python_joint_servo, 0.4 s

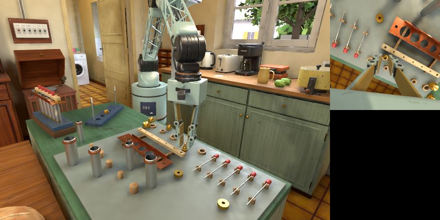R joints -13 50 74 0 56 42, 946 216 57, 0 0 -100, -47 -88 0, 25. Torso joints 37. Base. Camera 1614 143 426, -94 -1 -34, -1 100 0
arm.servo_j([-0.232, 0.880, 1.294, 0.000, 0.971, 0.726])
arm.gripper.move(0.025)
torso.move(0.037)
base.move(0.000, 0.000, 0.000)

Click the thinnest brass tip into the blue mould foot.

arm.servo_j([-0.232, 0.886, 1.301, 0.000, 0.955, 0.726])
